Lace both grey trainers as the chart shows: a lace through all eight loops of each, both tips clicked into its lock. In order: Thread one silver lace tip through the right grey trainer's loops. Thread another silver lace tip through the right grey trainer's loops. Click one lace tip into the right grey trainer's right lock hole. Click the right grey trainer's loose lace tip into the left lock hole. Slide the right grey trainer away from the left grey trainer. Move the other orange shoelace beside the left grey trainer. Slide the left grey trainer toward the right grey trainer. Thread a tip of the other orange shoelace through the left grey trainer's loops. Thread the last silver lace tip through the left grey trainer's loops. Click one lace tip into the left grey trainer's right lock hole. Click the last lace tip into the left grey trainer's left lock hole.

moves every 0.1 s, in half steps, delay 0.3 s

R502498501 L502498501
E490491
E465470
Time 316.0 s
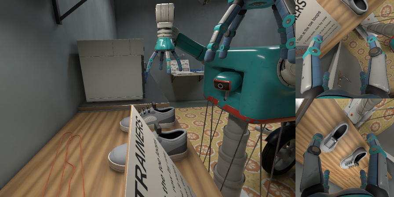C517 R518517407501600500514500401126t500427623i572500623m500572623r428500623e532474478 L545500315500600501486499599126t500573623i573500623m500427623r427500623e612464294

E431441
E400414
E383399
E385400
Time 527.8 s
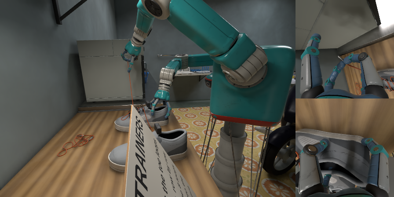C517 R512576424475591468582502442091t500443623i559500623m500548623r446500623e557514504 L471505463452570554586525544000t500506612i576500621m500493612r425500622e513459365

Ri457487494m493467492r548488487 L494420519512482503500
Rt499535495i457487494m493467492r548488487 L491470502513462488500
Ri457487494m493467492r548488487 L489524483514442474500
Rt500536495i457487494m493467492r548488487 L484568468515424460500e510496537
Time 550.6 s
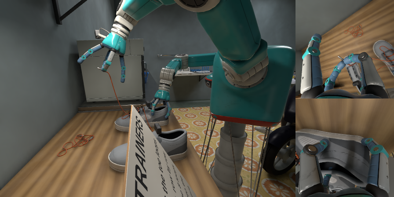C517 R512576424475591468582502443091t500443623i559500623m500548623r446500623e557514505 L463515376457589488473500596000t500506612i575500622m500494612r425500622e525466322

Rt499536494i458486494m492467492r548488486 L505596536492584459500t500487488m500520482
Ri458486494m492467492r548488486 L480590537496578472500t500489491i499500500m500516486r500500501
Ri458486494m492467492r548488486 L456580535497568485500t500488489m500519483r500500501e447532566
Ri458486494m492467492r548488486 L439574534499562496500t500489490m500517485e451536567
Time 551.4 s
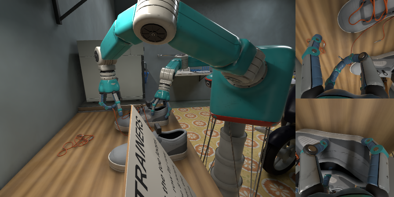C517 R512576424475591468582502443091t500443623i559500623m500548623r446500623e557514505 L457557393500600500583500556000t500506612i574500622m500494612r425500623e504482342

Rt499535495i458486494m492467493r548488487 L470548526502514502500t500484484m500524475
Ri458486494m492467492r548488486 L484530517502506502500t500485485m500523477r501500500
Ri458486494m492467492r548488486 L492512507t500488489i498500500m500518484r502500501
Rt499536494i458486494m492467492r548488486 Lt500491492m500514488
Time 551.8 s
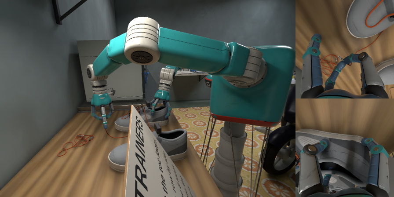C517 R512576424475591468582502443091t500443623i559500623m500548623r446500623e557514505 L447570399500600500593500537000t500506612i575500622m500494612r425500622e498491352

Ri458486494m492467492r548488486
Ri458486494m492467492r548488486 Li501500500r499500500
Ri458486494m492467492r548488486
Ri458486494m492467492r548488486
Ri458486494m492467492r548488486
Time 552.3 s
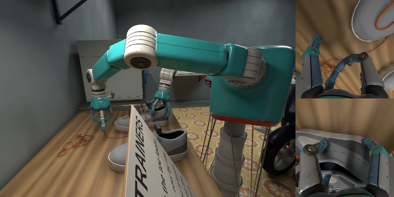C517 R512576424475591468582502443091t500443623i559500623m500548623r446500623e557514505 L446573401499600500593501536000t500506612i574500622m500494612r425500622e497495356

Ri458486494m492467492r548488486 L502496498
Ri458486494m492467492r548488486
Ri458486494m492467492r548488486
Ri458486494m492467492r548488486 L502496500
Ri458486494m492467492r548488486
Ri458486494m492467492r548488486 L502506500
Ri458486494m492467492r548488486 L502522500
Ri458486494m492467492r548488486 L500540498
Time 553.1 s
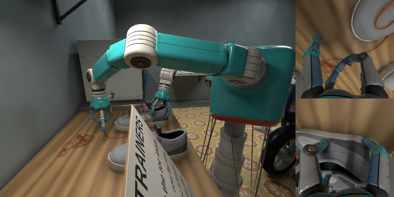C517 R512576424475591468582502443091t500443623i559500623m500548623r446500623e557514505 L446573401499600500593501536000t500506612i574500622m500494612r425500622e497495355

Ri458486494m492467492r548488486 L500556498
Ri458486494m492467492r548488486 L502552500
Rt499535495i458486494m492467493r548488487 L502536500i501500499m500513489
Ri458486494m492467492r548488486 L500516498500500500500t500496496i501500500m500507495
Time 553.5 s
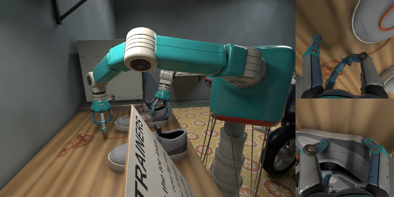C517 R512576424475591468582502443091t500443623i559500623m500548623r446500623e557514505 L446579401499600500593500536000t500506612i574500622m500494612r425500622e496500357

Rt499536494i458486494m492467492r548488486 Lt500501500i500500501m500501500
Ri458486494m492467492r548488486 Lt500502500i499500501m500498500
Ri458486494m492467492r548488486 Lt500503500i499500500m500497500
Ri458486494m492467492r548488486 Lt500504500i501500499m500495500
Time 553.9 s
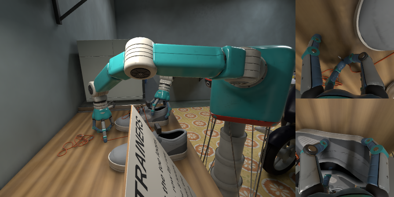C517 R512576424475591468582502443091t500443623i559500623m500548623r446500623e557514505 L446586401500600500593500536000t500507612i576500622m500494612r425500622e496503358

Ri458486494m492467492r548488486 Lt500506500i506500497m500493500r495500498
Ri458486494m492467492r548488486 Li509500495m500494499r486500492
Ri458486494m492467492r548488486 Li518500488r485500491
Rt499535495i458486494m492467493r548488487 Li516500488r487500491
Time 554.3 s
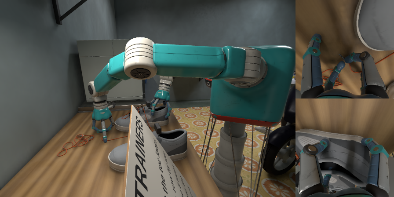C517 R512576424475591468582502443091t500443623i559500623m500548623r446500623e557514505 L446586401499600500593500536005t500510612i575500622m500491612r425500622e496503357

Ri458486494m492467493r548488487 Li512500491r492500494
Rt499536494i458486494m492467492r548488486 L505500495e500494502
Ri458486494m492467492r548488486 L507508485i502500499r497500497
Ri458486494m492467492r548488486 L508510483m500501500r497500497
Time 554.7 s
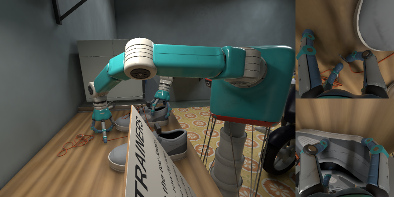C517 R512576424475591468582502443091t500443623i559500623m500548623r446500623e557514505 L446587401500600500593500536015t500514612i593500611m500486611r408500613e496503358

Ri459486494m492467492r548488486 L504508489
Rt499535495i458486494m492467492r548488486 L502504498
Ri459486494m492467492r548488486
Rt500536494i459486494m492467492r548488486
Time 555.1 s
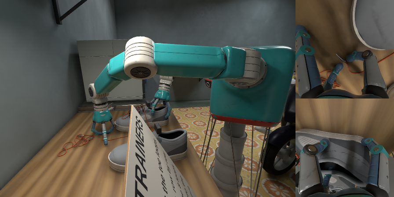C517 R512576424475591468582502443091t500443623i559500623m500548623r446500623e557514505 L447588399500600500593500536016t500514612i597500608m500485611r407500611e496502356

Ri459486494m492467492r548488486
Ri459486494m492467492r548488486
Ri459486494m492467492r548488486 L500500500
Ri459486494m492467492r548488486 L497496503
Ri459486494m492467492r548488486 Lm500499501
Rt499535495i459486494m492467492r548488486 L497500503
Ri459486494m492467492r548488486 L500502500
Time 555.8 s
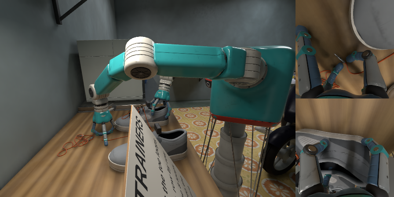C517 R512576424475591468582502443091t500443623i559500623m500548623r446500623e557514505 L447589398500600500593500536014t500514611i596500609m500486611r407500611e496503357

Rt499536494i459486494m492467492r548488486 Lm500499500
Ri459486494m492467492r548488486 Lt500495500m500505500
Ri459486494m492467492r548488486
Ri459486494m492467492r548488486 Lm500505500
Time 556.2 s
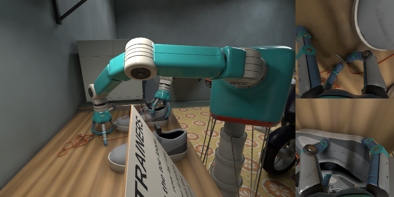C517 R512576424475591468582502443091t500443623i559500623m500548623r446500623e557514505 L446589399500600500593500536014t500514611i596500609m500486611r407500611e496503357

Ri459486494m492467492r548488486 Lt500496500m500505500
Ri459486494m492467492r548488486 Lt500496500m500505500
Ri459486494m492467492r548488486 Lt500496501
Ri459486494m492467492r548488486 Lt500498498m500505496r498500498
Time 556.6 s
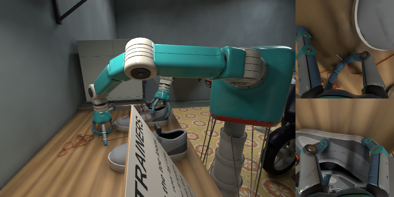C517 R512576424475591468582502443091t500443623i559500623m500548623r446500623e557514505 L446589399500600500593500536003t500508611i596500609m500492611r407500611e496503357

Ri459486494m492467492r548488486 Li499500501r499500499
Ri459486494m492467492r548488486 Li498500502
Rt499535495i459486494m492467492r548488486 L502496500m500504497r499500499
Ri459486494m492467492r548488486 L502490500
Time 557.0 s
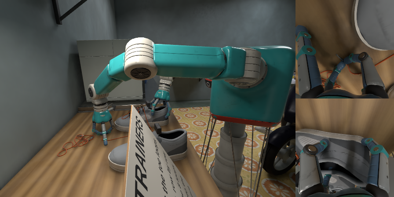C517 R512576424475591468582502443091t500443623i559500623m500548623r446500623e557514505 L446589399500600500593500536000t500507611i596500609m500493611r407500611e496503357

Ri459486494m492467492r548488486 L500484500
Ri459486494m492467492r548488486 L500478500t500497498i499500501m500505497r499500499
Ri459486494m492467492r548488486 L502474498
Ri459486494m492467492r548488486 L502468498t500496497i498500501m500507496r499500499
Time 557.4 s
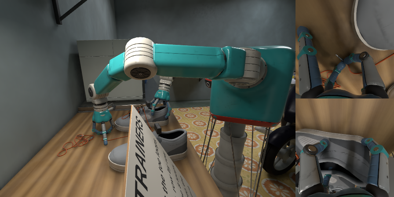C517 R512576424475591468582502443091t500443623i559500623m500548623r446500623e557514505 L446588399500600500593500536000t500507610i594500610m500493610r408500612e496503357

Rt499536494i459486494m492467492r548488486 L500464500t500495497i498500501m500508495r499500499
Ri459486494m492467492r548488486 L500466500t500494496i498500501m500508494r499500499
Ri459486494m492467492r548488486 L502480498t500493495i496500503m500509493
Ri459486494m492467492r548488486 Lm500511492r498500499
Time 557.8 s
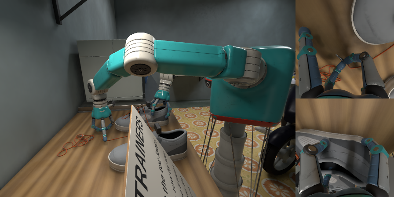C517 R512576424475591468582502443091t500443623i559500623m500548623r446500623e557514505 L446582399500600500593500536000t500507610i592500612m500494611r410500614e496499356

Ri459486494m492467492r548488486 L502496500t500492494i496500503m500511491
Ri459486494m492467492r548488486 Li497500502m500512491
Ri459486494m492467492r548488486 L502494500t500491493i497500502m500513489r500500499
Ri459486494m492467492r548488486 L502480500m500514489r501500501
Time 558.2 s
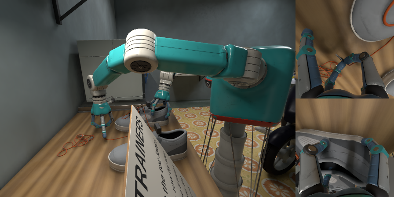C517 R512576424475591468582502443091t500443623i559500623m500548623r446500623e557514505 L446579399500600500593500536000t500507611i589500615m500493611r411500614e497498355

Ri459486494m492467492r548488486 L504458501500502500500t500490492i498500501m500515488r503500502
Rt499535495i459486494m492467492r548488486 L508426502500504500500i498500501m500515487r505500503
Ri459486494m492467492r548488486 L514404501500506498500t500489491i498500501m500516486r503500502
Ri459486494m492467492r548488486 L526404502501508494500m500517485r503500502
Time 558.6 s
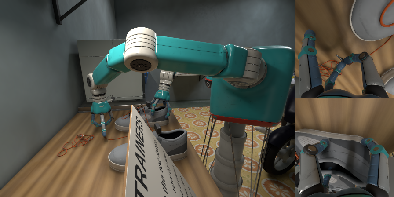C517 R512576424475591468582502443091t500443623i559500623m500548623r446500623e557514505 L446577399500600500593500536000t500507611i586500616m500493611r410500614e497497355

Rt499536494i459486494m492467492r548488486 L542418503501508486500t500488490i498500501m500518484r504500502e516458485
Ri459486494m492467492r548488486 L570446507502506472500e513470486
Ri459486494m492467492r548488486 L592470508504504462500i498500501m500519483r503500502e508486483
Ri459486494m492467492r548488486 L607486509505506456500t500487489i498500501m500520482r502500501e505502478
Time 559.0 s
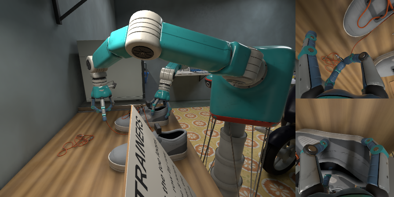C517 R512576424475591468582502443091t500443623i559500623m500548623r446500623e557514505 L451558400503600501595497531000t500506611i584500617m500493611r415500617e499488351

Ri459486494m492467492r548488486 L610492509506506454500t500487488m500521481r502500501e501506484
Rt499535495i459486494m492467492r548488486 L598502519501508455500t500486488i498500501m500521480r502500501
Ri459486494m492467492r548488486 L581510532495512456500t500485487i498500502m500522479r502500501
Ri459486494m492467492r548488486 L562524546491516457500t500485486i498500502m500522477
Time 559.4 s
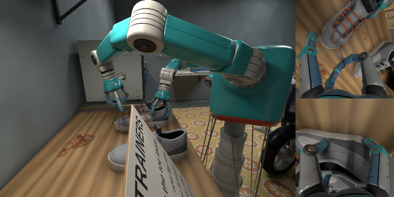C517 R512576424475591468582502443091t500443623i559500623m500548623r446500623e557514505 L474552402534594503591466525000t500506611i581500619m500493611r419500619e501485347

Ri459486494m492467492r548488486 L544532554488518463500t500484485i498500501m500523476r502500501
Rt499536494i459486494m492467492r548488486 L530532551487516473500
Ri459486494m492467492r548488486 L522526541491510486500t500484484m500525474r502500501
Ri459486494m492466492r548488486 L513516527495506495500i498500501r502500501
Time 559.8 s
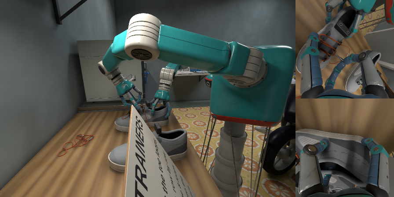C517 R512576424475591468582502443091t500443623i559500623m500548623r446500623e557514505 L488557410560579493579442519000t500506611i579500620m500493611r421500620e497492359

Ri459486494m492466492r548488486 L507508514
Ri459486494m492467492r548488486 L503502507
Ri459486494m492467492r548488486 Li498500501m500525473r502500501
Rt499535494i459486494m492467492r548488486
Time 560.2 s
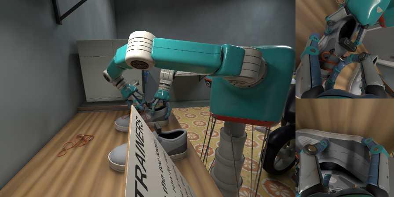C517 R512576424475591468582502443091t500443623i559500623m500548623r446500623e557514505 L491561416565574485576437517000t500506611i578500621m500493611r423500621e496497368

Ri459486494m492467492r548488486
Ri459486494m492467492r548488486
Rt500536494i459486494m492467492r548488486
Ri459486494m492467492r548488486 L502498502
Ri459486494m492467492r548488486 L502498509
Rt499535495i459486495m492466493r548488487 L503500513
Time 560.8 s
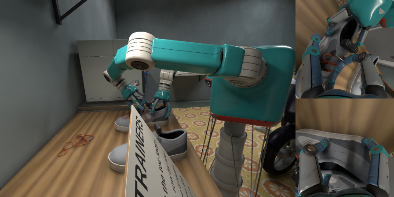C517 R512576424475591468582502443091t500443623i559500623m500548623r446500623e557514505 L491561417565575486576437517000t500506611i576500622m500493612r424500622e496498369

Ri459486495m492466493r548488487 L503502515502498500500e501498515
Rt500536494i459486494m492466492r548488486 L503504515
Ri459486494m492467492r549488486 L503502513
Ri459486494m492467492r548488486 L502502511500498500500
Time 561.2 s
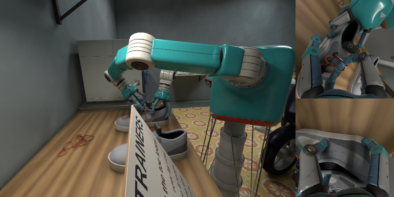C517 R512576424475591468582502443091t500443623i559500623m500548623r446500623e557514505 L492562419565575486576437518000t500506611i576500622m500493612r424500622e496498371

Rt499535495i459486494m492466492r548488487 L498496508502498500500
Ri459486494m492466492r548488486 L499494504508494502500
Ri459486494m492467492r548488487 L500494502516488503500
Ri459486494m492467492r548488487 L500496502520484504500
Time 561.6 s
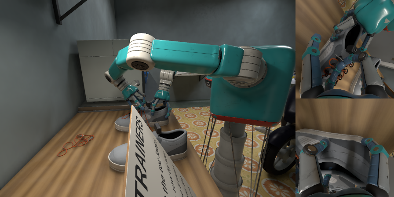C517 R512576424475591468582502442091t500443623i559500623m500548623r446500623e557514505 L492562422565575487576437518000t500506611i576500622m500493612r424500622e496498373

Ri459486494m492467492r548488487 L501498504521482507500
Ri459486494m492467492r548488486 L503498505517486506500
Ri459486494m492466492r548488487 L502498502510492502500
Ri459486494m492467492r548488486
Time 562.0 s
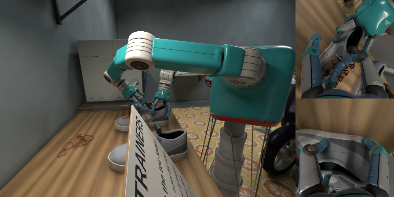C517 R512576424475591468582502442091t500443623i559500623m500548623r446500623e557514505 L492563423564577501576437518000t500506611i576500622m500493612r424500622e496497367

Ri459486494m492467492r548488487
Ri459486494m492467492r548488487
Ri459486494m492467492r548488487
Ri459486494m492467492r548488487
Ri459486494m492467492r548488487 Lt500484485i501500499m500524475r499500499
Ri459486494m492467492r548488487 L500498498502500500500t500492491i509500495m500515486r491500495
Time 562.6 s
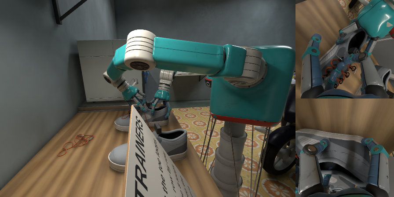C517 R512576424475591468582502442091t500443623i559500623m500548623r446500623e557514505 L492563423562578509576437518000t500506611i576500622m500493612r424500622e496497361

Ri459486494m492467492r548488487 L499498496504498501500t500503498i516500490m500501496r485500492
Ri459486494m492466492r548488486 Lt500507500i515500491m500494499r485500491
Ri459486494m492466492r549488487 L501496496t500507500i510500493m500493500r489500492
Ri459486494m492466492r548488486 L504498491t500507502i507500495m500493502
Ri459486494m492466492r548488487 L507502487i505500496m500497501r494500495
Ri459486494m492466492r548488487 L507504487t500505502
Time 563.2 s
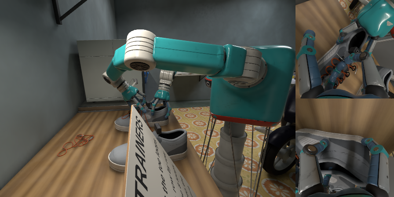C517 R512576424475591468582502442091t500443623i559500623m500548623r446500623e557514505 L491563423562578512576437518002t500508610i588500614m500493609r411500614e496497360

Ri459486494m492467492r549488487 L508504490
Ri459486494m492467492r549488486 Lt500503502i501500499r498500498
Ri459486494m492467492r549488486 Li502500498
Ri459486494m492466492r549488486
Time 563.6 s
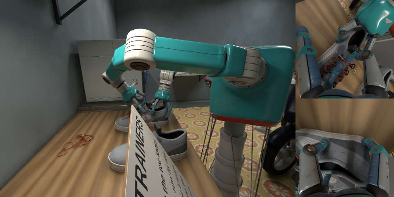C517 R512577424475592468582502443091t500443623i559500623m500548623r446500623e557514504 L491563421562578512575437518013t500514610i595500610m500487611r405500610e496497358

Ri459486494m492466492r548488486
Ri459486494m492466492r548488486 Lt500502503
Ri459486494m492467492r548488486
Ri459486494m492467492r548488487 Lt500496501m500505500
Ri459486494m492467492r549488487 Lt500495500
Ri459486494m492466492r549488486 Lt500495500m500505500
Ri459486494m492466492r548488487 Lt500495500m500505500
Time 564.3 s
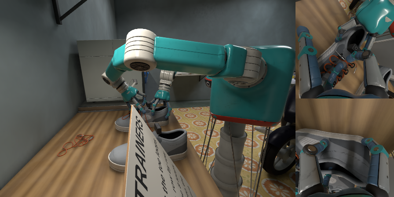C517 R512577424475592469582503443091t500443623i559500623m500548623r446500623e557514504 L491563421562577512575437518013t500513611i595500610m500487611r404500608e496497358

Ri459486494m492467492r548488487 Lt500495500m500505500
Ri459486494m492467492r548488487 Lt500495500m500505500
Ri459486494m492467492r548488487 Lm500506501
Ri459486494m492467492r548488487 Lt500495496i501500499m500508495r501500501
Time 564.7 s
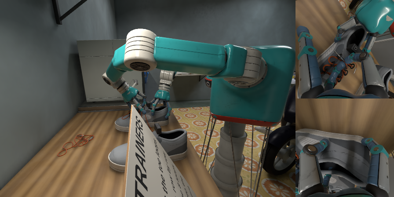C517 R512576424475592468582502443091t500443623i559500623m500548623r446500623e557514504 L492564420562578511576437518001t500507611i595500610m500493611r404500608e496497358

Ri459486494m492467492r548488487 Lt500494495i499500500m500509493r503500503
Ri459486494m492467492r548488487 L504498501t500493495r504500503
Rt499536495i459486494m492467492r548488487 L501496504
Ri459486494m492467492r548488487 L500496508i501500499
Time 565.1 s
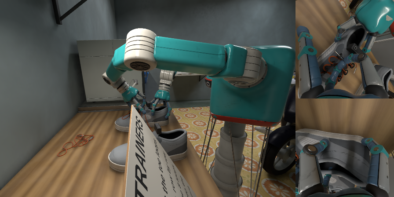C517 R512576424475592468582502443091t500443623i559500623m500548623r446500623e557514504 L492563420562578511576437518000t500506613i595500610m500494614r404500608e496497358

Rt499535495i459486494m492467492r548488487 L499496512m500509494r501500501
Ri459486494m492467492r548488487 L497496512r501500501
Ri459486494m492467492r548488487 L498496508i502500498r502500502
Rt499536495i459486494m492467492r548488487 Lr503500502
